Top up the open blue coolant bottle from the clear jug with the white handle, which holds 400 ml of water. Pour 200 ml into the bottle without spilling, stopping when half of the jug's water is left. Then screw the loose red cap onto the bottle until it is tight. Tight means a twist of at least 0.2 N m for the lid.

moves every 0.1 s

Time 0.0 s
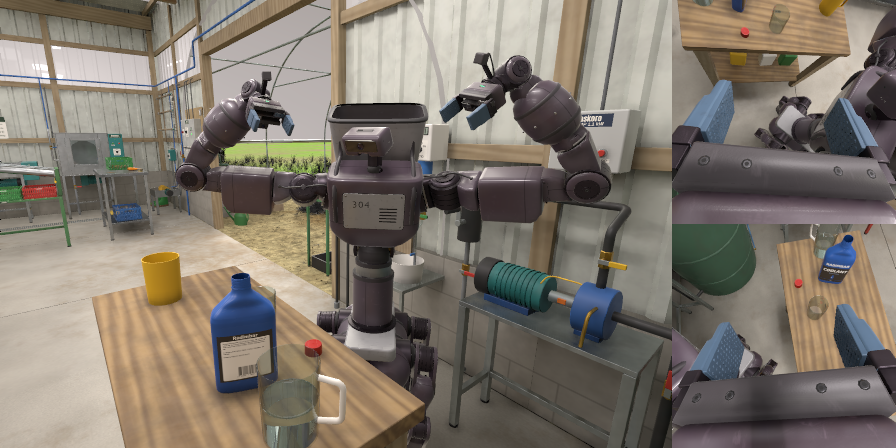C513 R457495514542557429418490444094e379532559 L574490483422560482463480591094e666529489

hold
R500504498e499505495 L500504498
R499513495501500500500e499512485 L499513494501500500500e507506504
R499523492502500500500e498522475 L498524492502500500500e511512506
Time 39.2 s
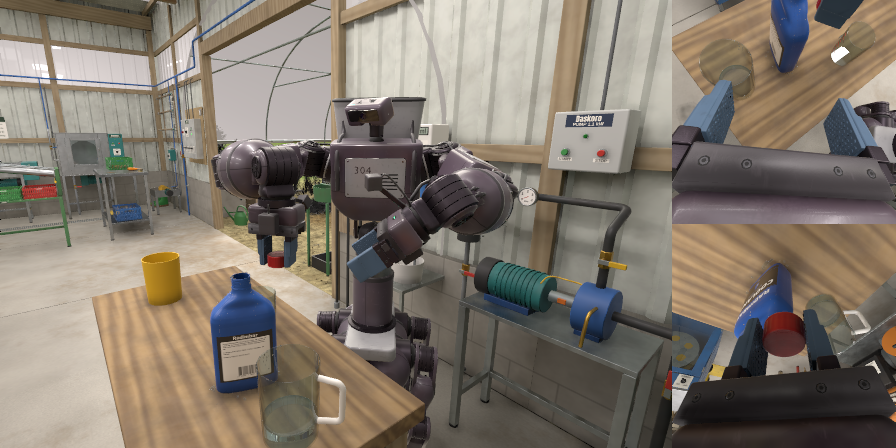C513 R470557415500600499597500474039e431523493 L506556399420559507510502600094e593535466

R465490467 L464539517500486507500
R467503469 L465540517500486507500
R471505471500500501500 L465539517500486507500
R476505478 L466539517500486507500
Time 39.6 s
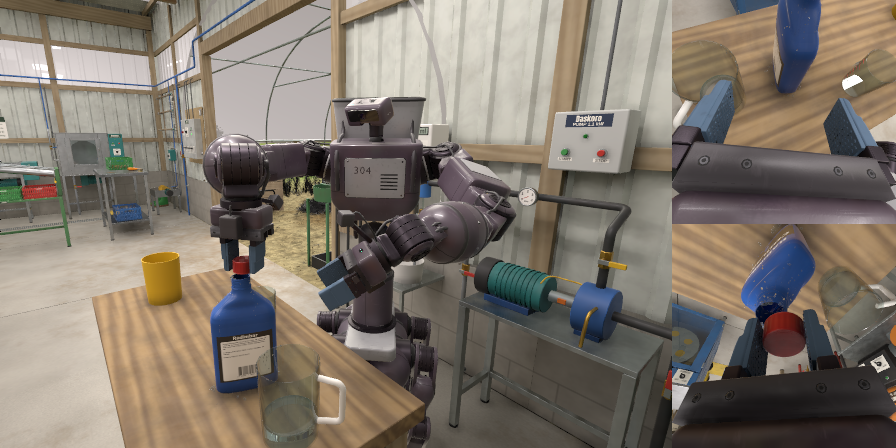C513 R457557403501600500597499474039e440519488 L492572406415551490490502599094e595549470

R482504483 L468537516501487507500
R490503490 L470534514501488506500
L474530512500490505500
R499500499 L479524511500492504500
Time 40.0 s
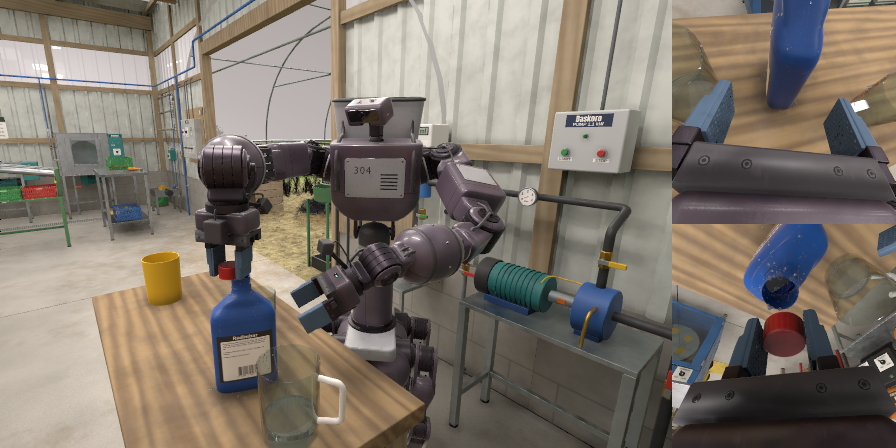C513 R454558399500600499597500474039e448518486 L480585412413544477474501597094e591558473

L483519509500493503500
R500501500 L490512505
hold
hold
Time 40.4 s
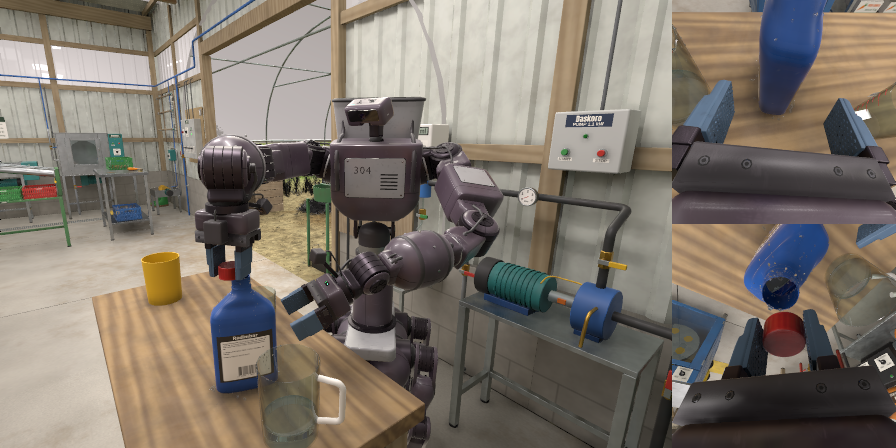C513 R454558399500600499597500474039e448518486 L476589414414542472470500595094e588561474

L500500500500500500500
L500500500
L495503498
L486508494
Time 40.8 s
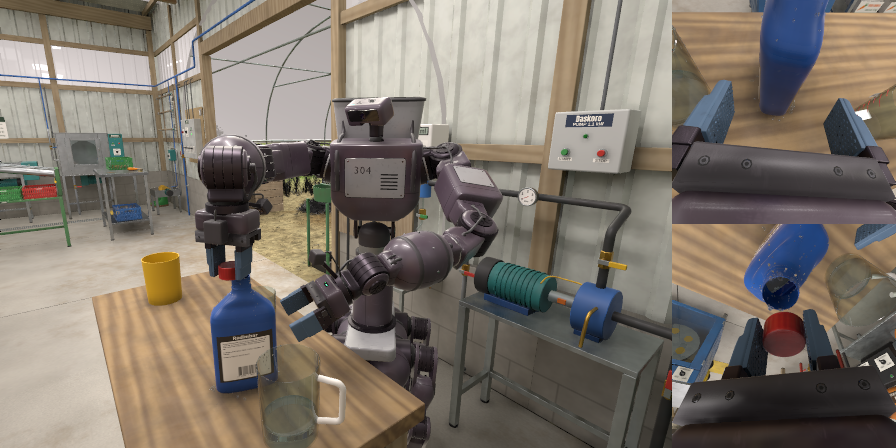C513 R454558399500600499597500474039e447518486 L475590413414542472470500595094e588561475

L477513491
L473515490
L475514490499499500500
L480510492
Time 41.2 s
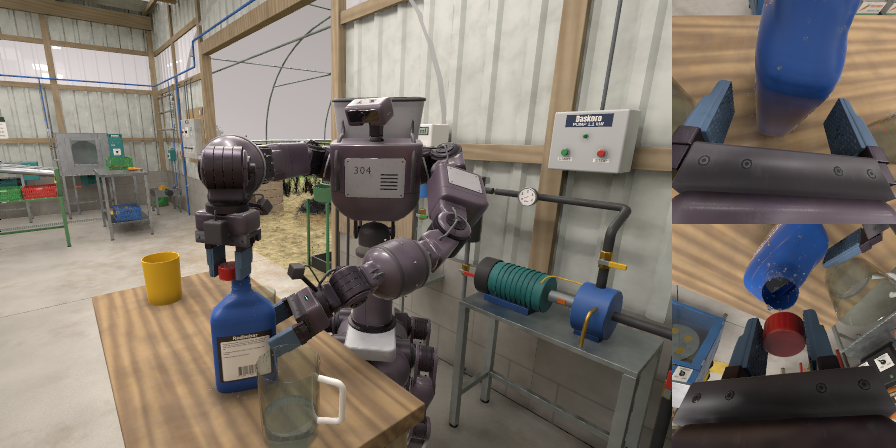C513 R454558399500600499597500474039e448518486 L465596409414542472469500595094e572562478

L487507494
L494503497
L499502499500500500500
L500500500
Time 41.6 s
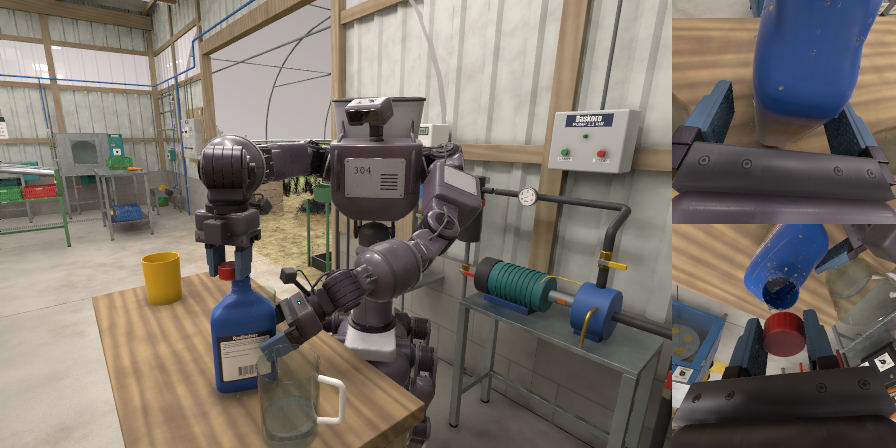C513 R454558399500600499597500474039e447518486 L463597408414542472469501595094e565562480

hold
L500500500500500500460
L500500500500500500460
L500500500500500500460
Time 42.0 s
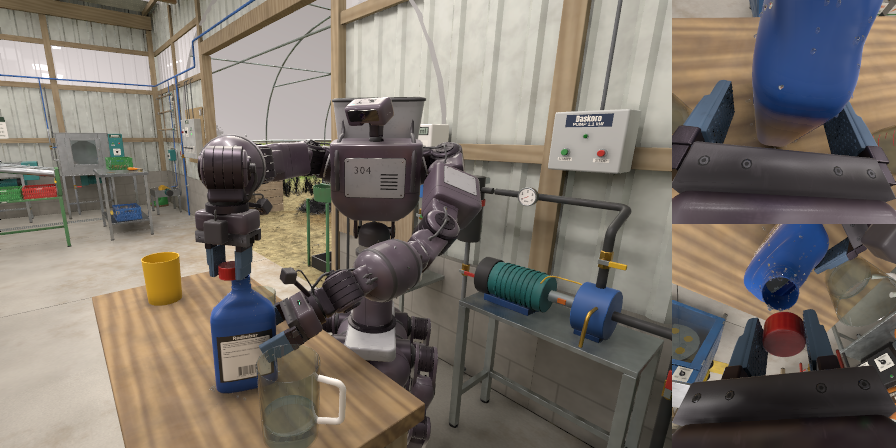C513 R454558399500600499597500474039e448518486 L463597408414542472469500595094e565562480

L500500500
L500500500500500500462
hold
hold
